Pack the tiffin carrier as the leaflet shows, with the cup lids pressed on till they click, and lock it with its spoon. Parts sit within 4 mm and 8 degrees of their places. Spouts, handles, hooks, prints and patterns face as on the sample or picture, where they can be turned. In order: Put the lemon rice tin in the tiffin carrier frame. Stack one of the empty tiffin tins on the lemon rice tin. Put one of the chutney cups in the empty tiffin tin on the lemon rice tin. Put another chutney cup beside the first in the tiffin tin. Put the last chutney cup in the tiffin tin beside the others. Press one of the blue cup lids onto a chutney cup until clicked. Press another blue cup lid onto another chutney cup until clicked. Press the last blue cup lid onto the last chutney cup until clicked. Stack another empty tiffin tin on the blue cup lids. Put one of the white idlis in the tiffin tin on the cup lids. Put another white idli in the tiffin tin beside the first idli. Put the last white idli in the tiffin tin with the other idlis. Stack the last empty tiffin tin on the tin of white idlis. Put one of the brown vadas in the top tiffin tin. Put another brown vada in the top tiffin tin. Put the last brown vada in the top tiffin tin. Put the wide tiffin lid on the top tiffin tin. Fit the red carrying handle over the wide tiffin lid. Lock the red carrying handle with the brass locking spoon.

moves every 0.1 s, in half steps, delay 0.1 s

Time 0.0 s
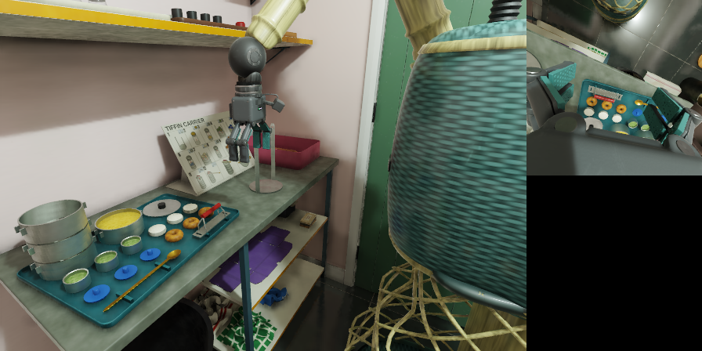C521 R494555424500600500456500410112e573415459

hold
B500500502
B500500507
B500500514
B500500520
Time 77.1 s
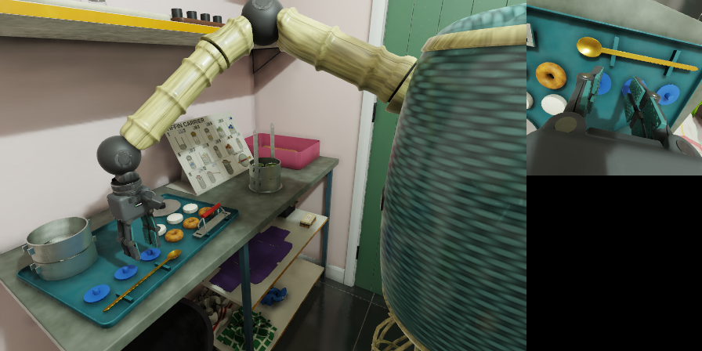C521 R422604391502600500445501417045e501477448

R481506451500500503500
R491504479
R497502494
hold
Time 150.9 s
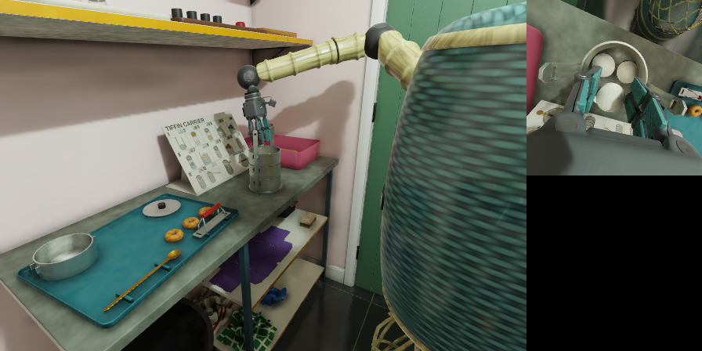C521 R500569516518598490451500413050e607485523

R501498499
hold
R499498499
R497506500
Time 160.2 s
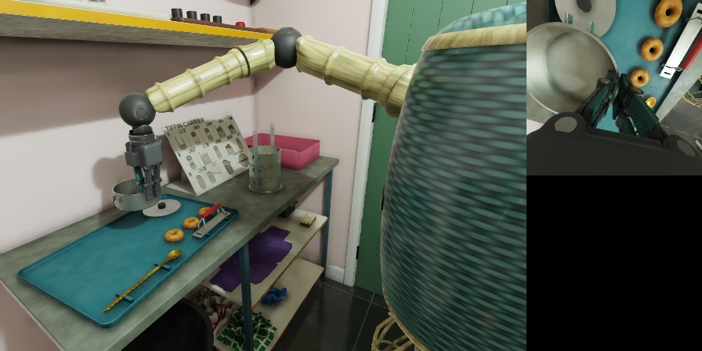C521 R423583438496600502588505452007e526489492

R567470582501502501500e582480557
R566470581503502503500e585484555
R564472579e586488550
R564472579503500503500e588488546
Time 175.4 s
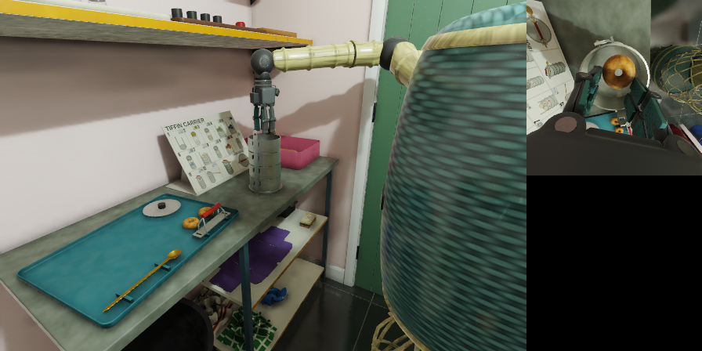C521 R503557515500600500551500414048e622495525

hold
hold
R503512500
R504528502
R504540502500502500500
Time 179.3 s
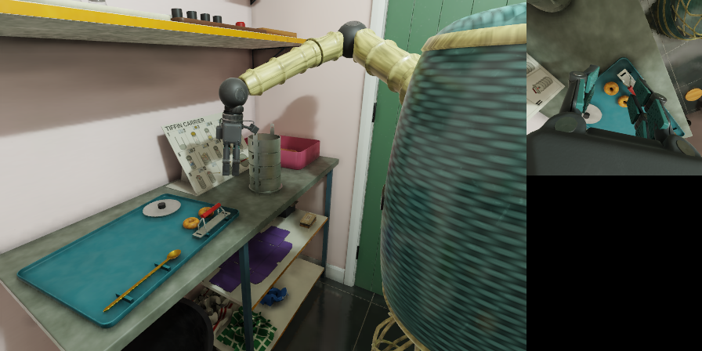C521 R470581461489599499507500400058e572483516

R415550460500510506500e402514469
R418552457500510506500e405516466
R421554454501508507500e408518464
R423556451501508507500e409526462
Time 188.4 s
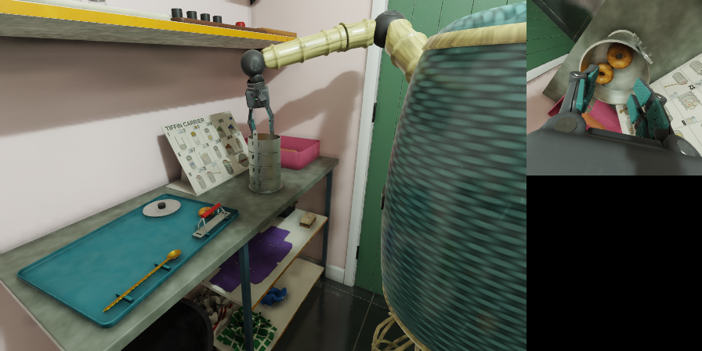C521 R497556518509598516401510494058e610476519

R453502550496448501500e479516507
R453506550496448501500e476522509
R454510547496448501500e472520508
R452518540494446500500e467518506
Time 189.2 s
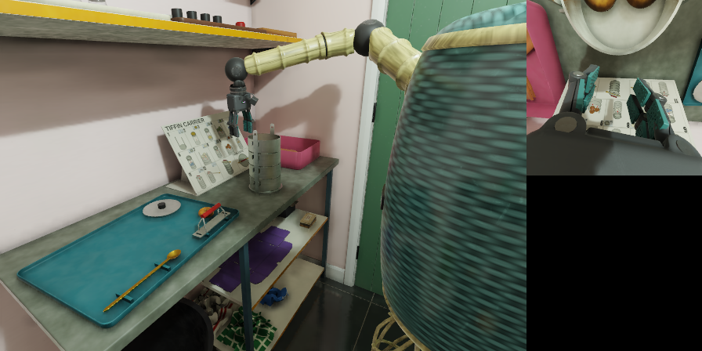C521 R477566529502600508429508430058e593484521

R461558430487478493500e438514496
R465552417487488493500e438510493
R468546411490492493500e442508491
R468542409492494494500e444508490
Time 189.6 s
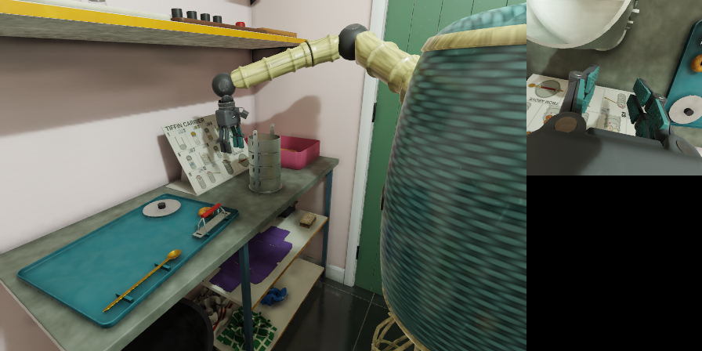C521 R469578512508600500439505421058e579486519

R470542407490496493500e441508487
R473540407490498493500e442508486
R475540407492496494500e444508484
R477540406492496494500e444512484
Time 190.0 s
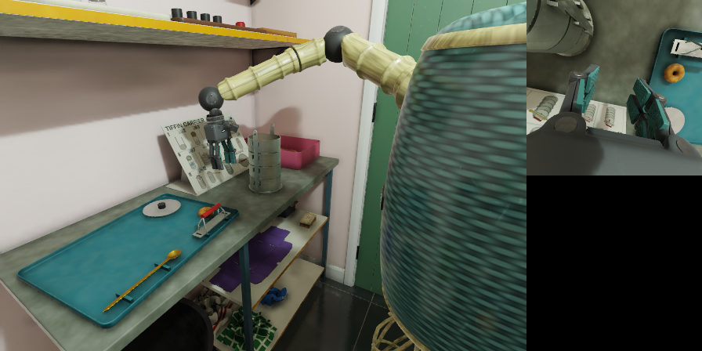C521 R463587492514599495442504419058e566487516

R477540406492498494500e442514483
R477540409493498496500e444516482
R477540409493498496500e441516479
R477538409493498496500e443518477
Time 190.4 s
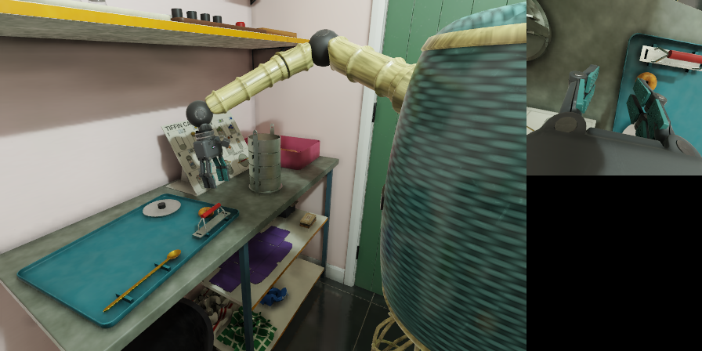C521 R458597468519598489443502418058e552491511

R480538412493496496500e443516474
R483530430e455514479
R488520453497500500500e471512487
R495508477497500500500
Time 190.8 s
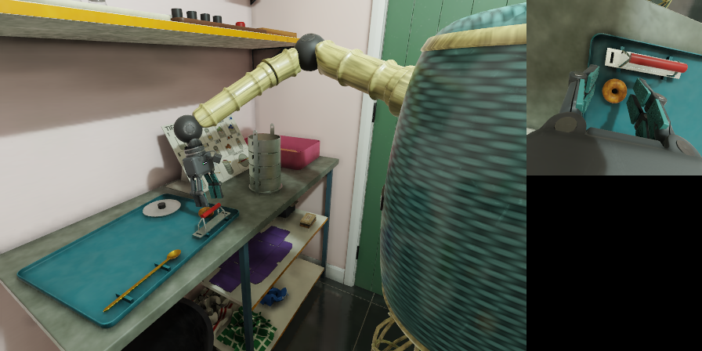C521 R455603455521597487445501417058e542494506

hold
hold
hold
R501514499
R503528500
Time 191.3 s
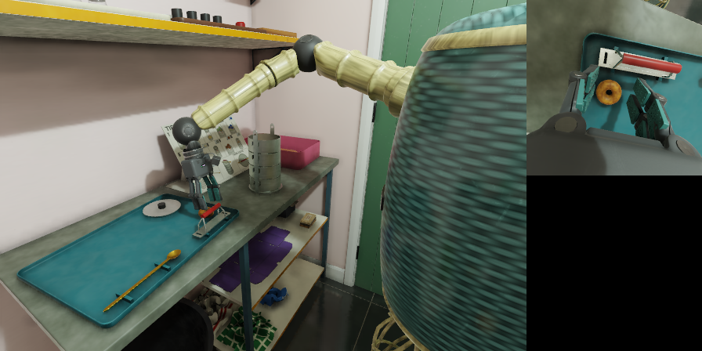C521 R455604455521597486445500417058e541494506

R501532501
R499528501
R500516500
hold
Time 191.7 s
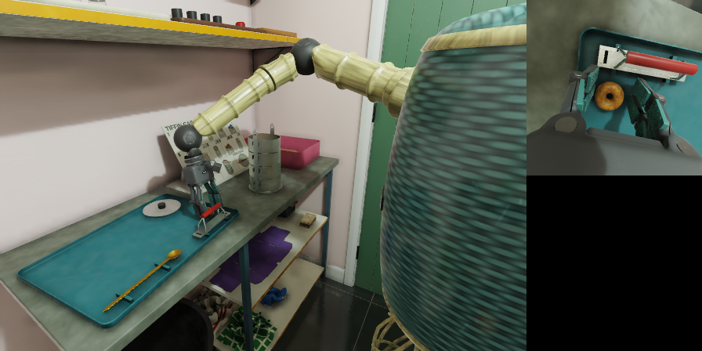C521 R455610455521597486445500416058e540497505

hold
R500500500500500500488
hold
hold
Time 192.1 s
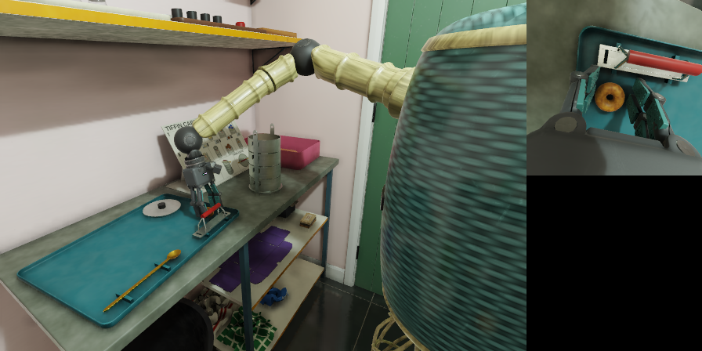C521 R455610455521597486445500417049e540497505

hold
hold
hold
R501482499e507498504
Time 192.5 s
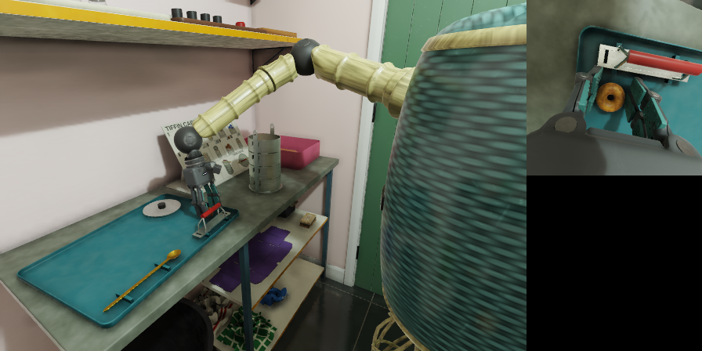C521 R455610455521597487445500417047e540497505

R501460499e513488505
R504430502e523468503
R508410506e531456504
R521402513e548452510
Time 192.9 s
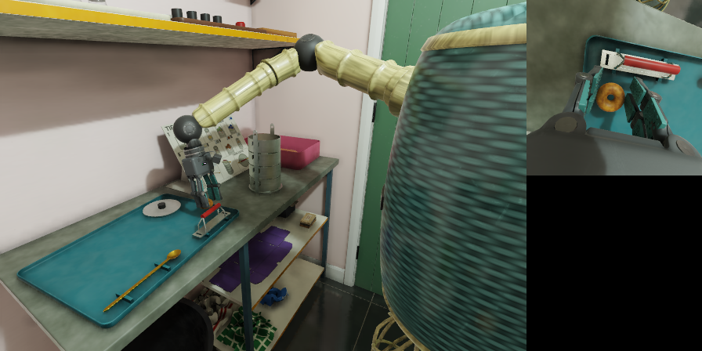C521 R456597456521597486445500417047e545491506

R533408523e558458514
R551424537e570466522
R567438547e583478529
R577448549e593484531
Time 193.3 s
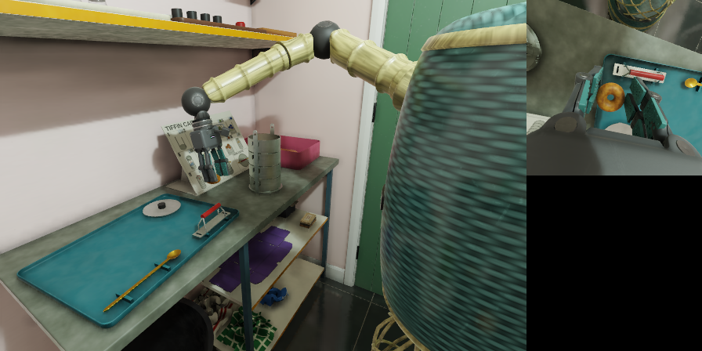C521 R467579464520597486445500417047e561483512

R579452549e593488528
R579452546500498497500e596490525
R581452545e596496522
R582452543501498499500e599500519
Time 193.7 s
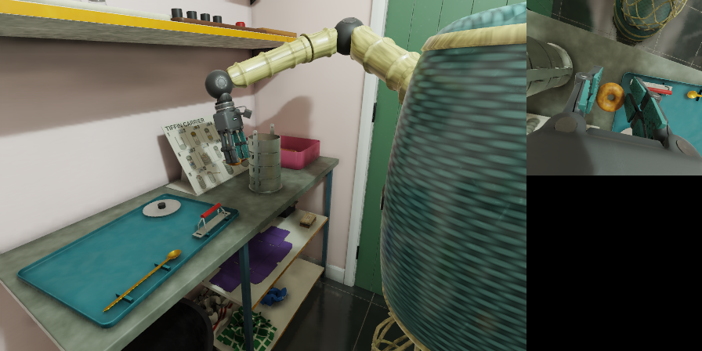C521 R484568474521597486445500416047e583481518

R581450545e599504517
R580448543500498497500e596508514
R577448546500498497500e594514512
R571456557500496497500
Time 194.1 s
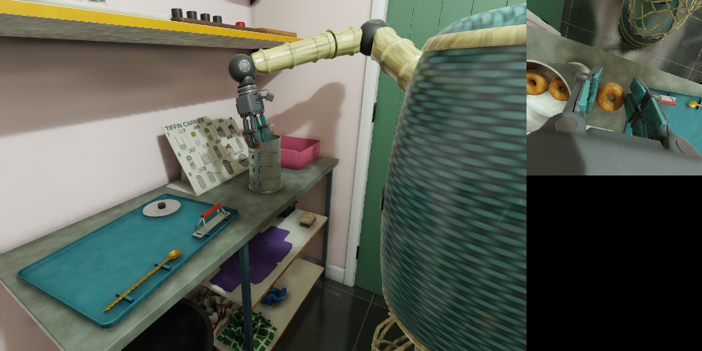C521 R502557485521597487447500415047e605483522

R560468569
R539486584501498499500
R513502595501496499500e524526508
R479508591
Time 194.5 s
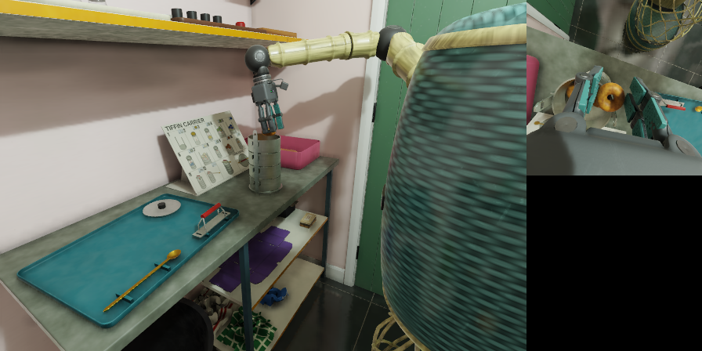C521 R511553503521597487449500414047e617489524

R453510581501498499500
R448506555
R458502531501498499500
R477500514
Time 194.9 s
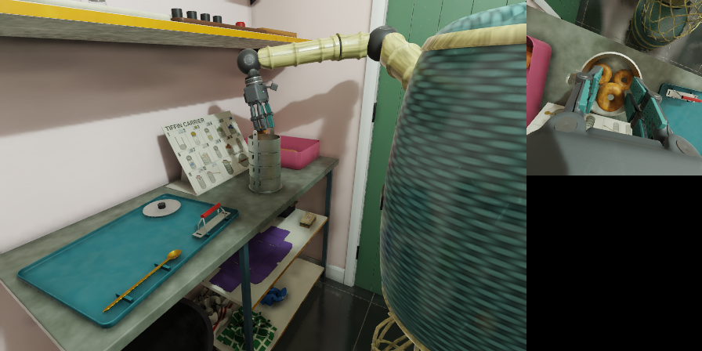C521 R501554516522597487450500413047e608486523

R490502504
R497500500501500501500
hold
R500502497
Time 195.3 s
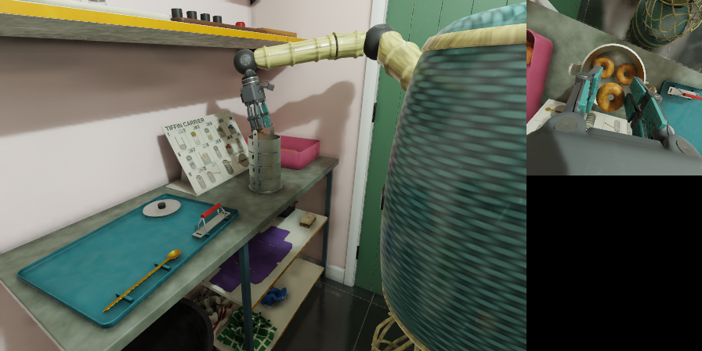C521 R500555516522597487450500413047e607486523

R499514499e498512504
R499528501
R497540503501500501500
R496544501
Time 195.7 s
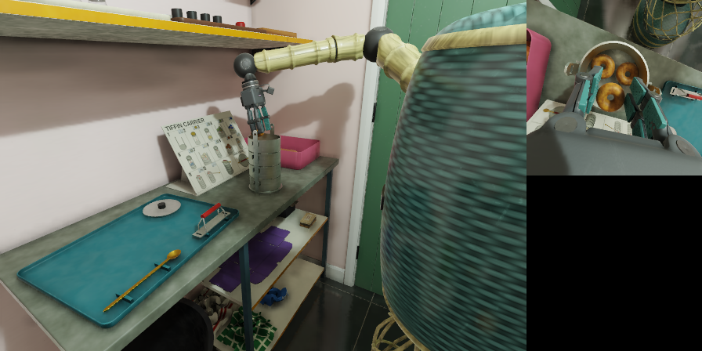C521 R499560517522597488450500413047e606488524

R497538500
R497530500
R497522500
R499516499
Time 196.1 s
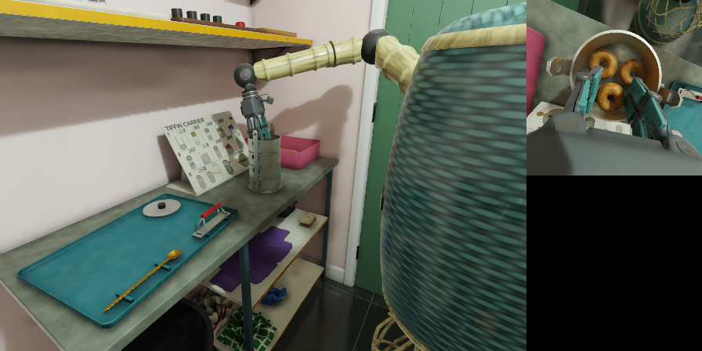C521 R499568517521597488450500413047e605490524

R500508497
R500502497500500500504
hold
hold
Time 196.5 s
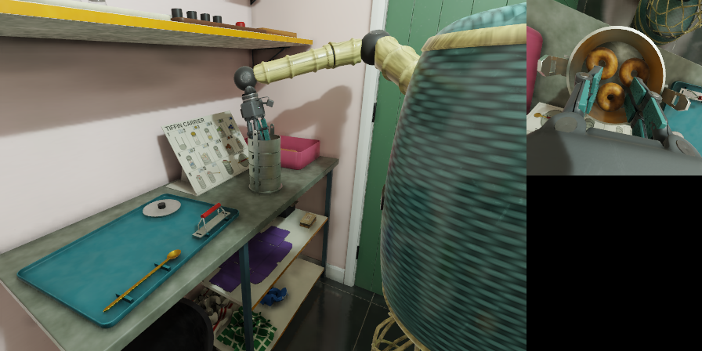C521 R499569517521597488450500413052e604490524

hold
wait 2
R501480499e501504501
R501460499
R503448497
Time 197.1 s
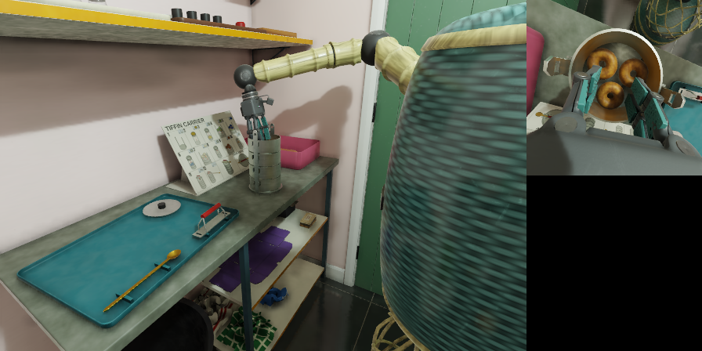C521 R499565517521597488450500413052e605490524

R506446492
R519458482
R536474468501498501500
R551482452503496503500e555514503
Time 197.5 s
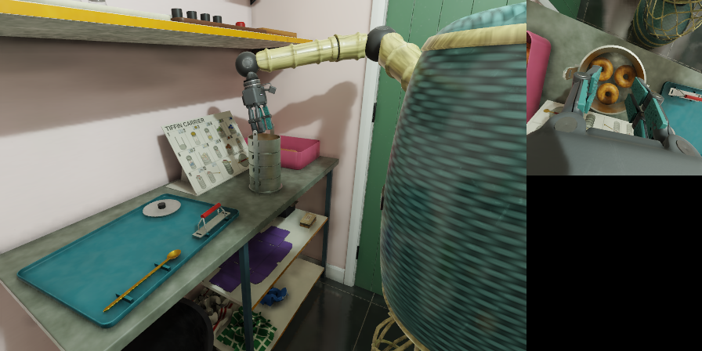C521 R503556513521597489451500413052e611487524

R554486435503496503500e558518503
R529494420501496504500e530506499
R495502411501494504500e492488497
R463512411501494504500e453476495
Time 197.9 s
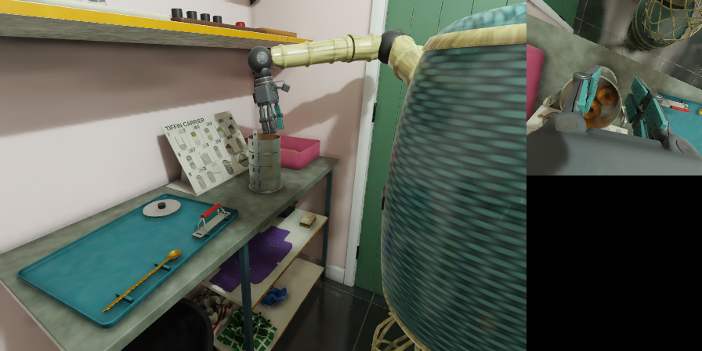C521 R510555497517598492454501411052e617488524

R446518417500494503500e431468491
R434524425500494503500e418468489
R425528433501494504500e411472488
R417532441503494506500e403478485
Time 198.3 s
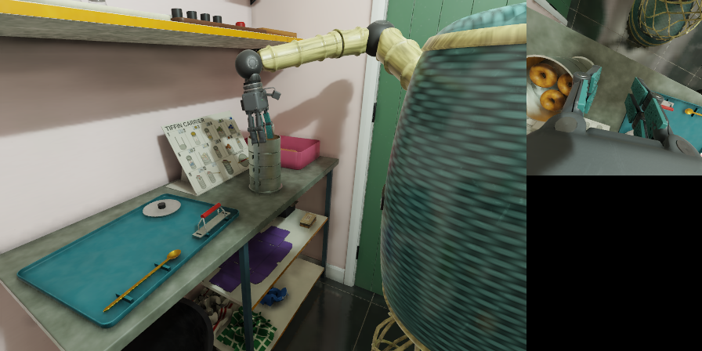C521 R497560480516599494458501409052e600481521

R412536451501494507500
R409542465501492507500
R406546479501492507500e406504482
R403548488501492507500e409514482
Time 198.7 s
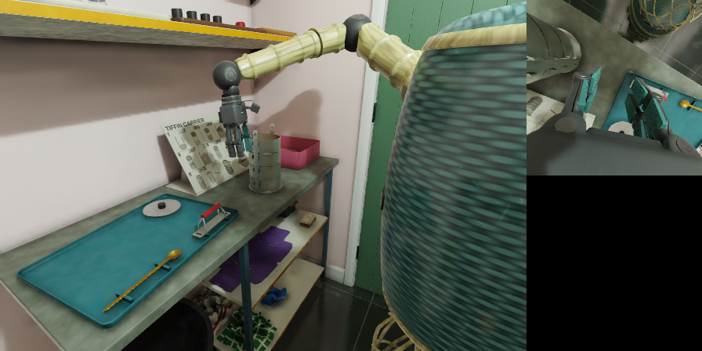C521 R475570472512599496464501407052e578479516

R404550495501492507500e413516481
R405550496503492509500e416522481
R407550498503492509500e417526479
R405550499501494507500e420528477
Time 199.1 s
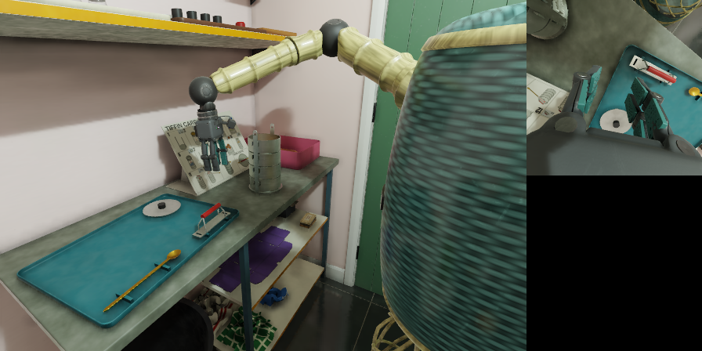C521 R454581471508600498470500405052e559484511

R404550500501494507500e419532472
R405552499503492506500e420536471
R405550499503492506500e420538468
R405550499503492506500e423540466
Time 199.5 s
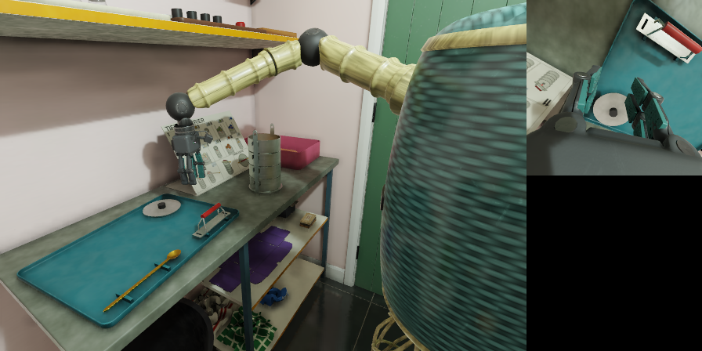C521 R436590470505600499474500403052e541491504

R405550499501492507500e425546464
R405550499501494507500e429548463
R411548499503494506500e432548460
R431540500503494506500e447540468
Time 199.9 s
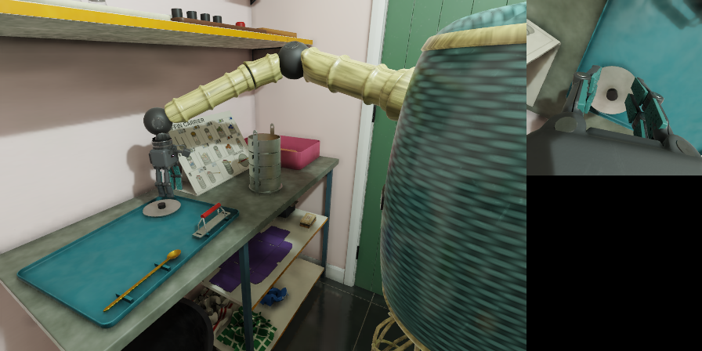C521 R416601470502600500479500402052e525502495

R452526499501496504500e464530476
R476512501
R492504500
hold
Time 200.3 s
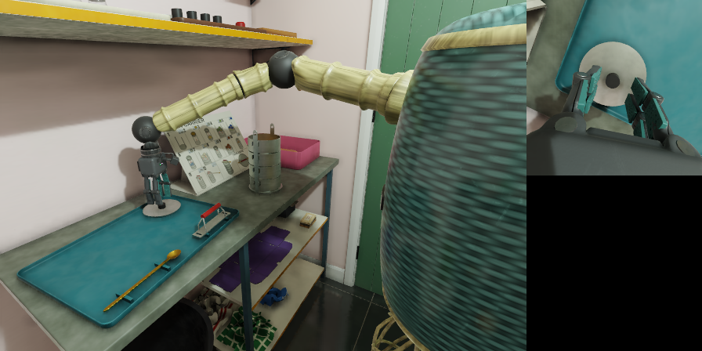C521 R410605469501600500481500402052e520506492

hold
R501514501
R503528503501500501500
R501534501
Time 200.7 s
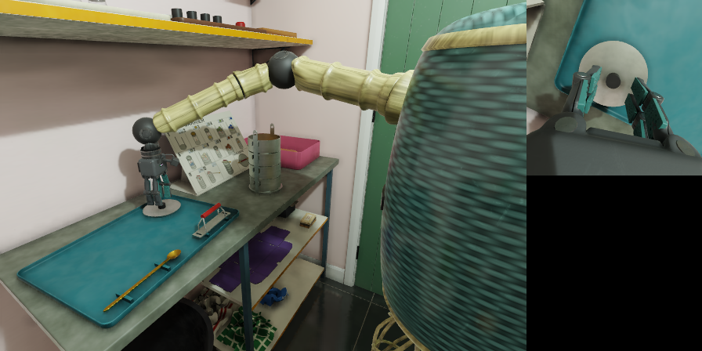C521 R410609470500600501481501402052e520507492

R500528500
R500516500
hold
hold
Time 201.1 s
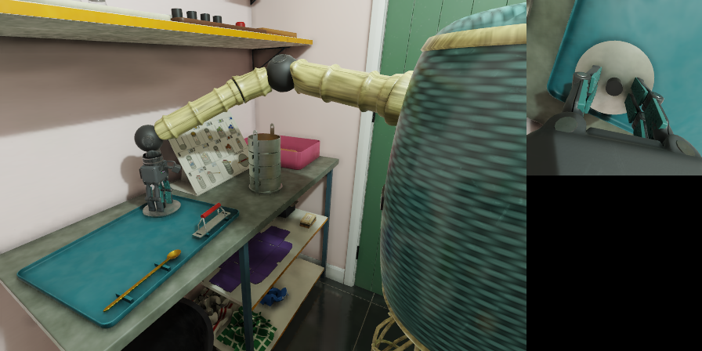C521 R410612470500600501481501402052e519509492

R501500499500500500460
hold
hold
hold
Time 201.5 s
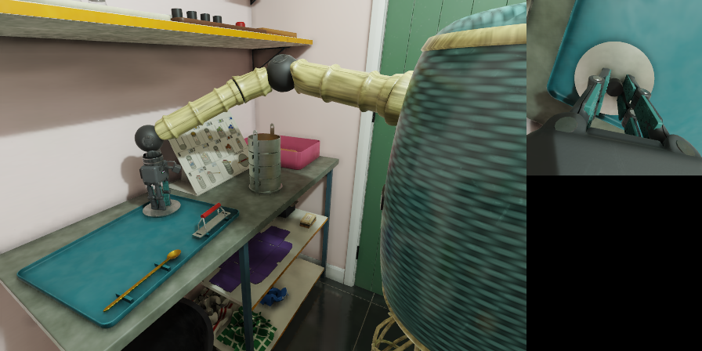C521 R410612470500600501481501402023e519509492

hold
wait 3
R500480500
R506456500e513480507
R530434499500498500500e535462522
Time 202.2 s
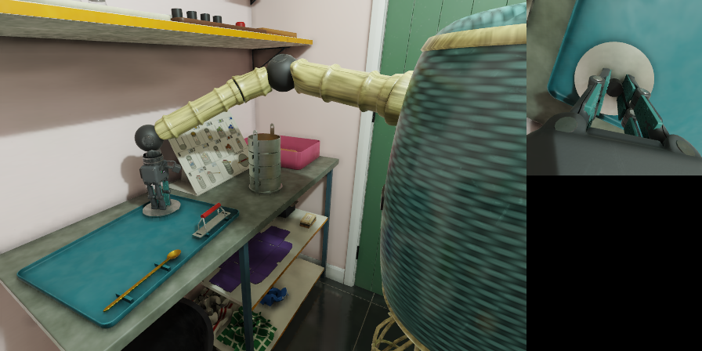C521 R410609470500600501481501402023e520506493

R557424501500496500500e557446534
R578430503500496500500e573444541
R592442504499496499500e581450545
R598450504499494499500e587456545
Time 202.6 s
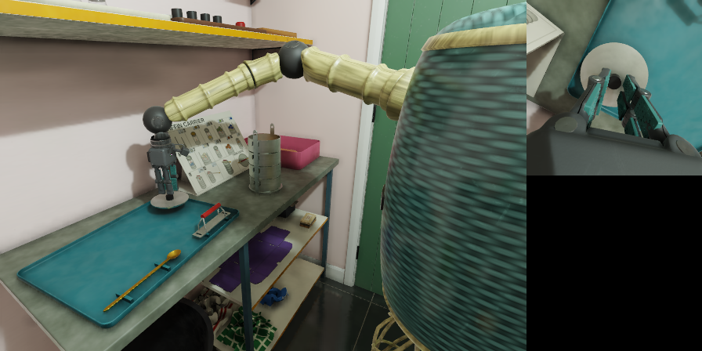C521 R424594471499600501483501401016e536494502

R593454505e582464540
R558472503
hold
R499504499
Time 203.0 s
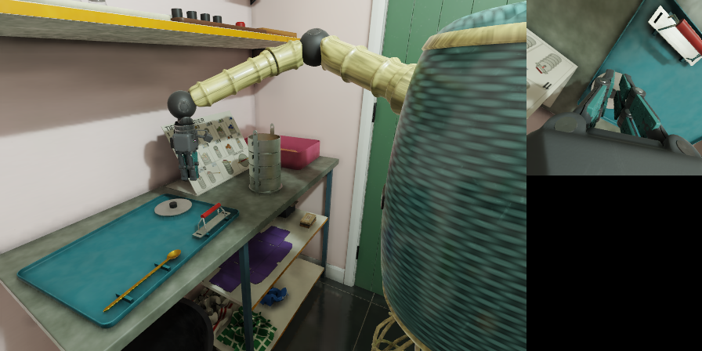C521 R439586472499600501486500401012e547489507

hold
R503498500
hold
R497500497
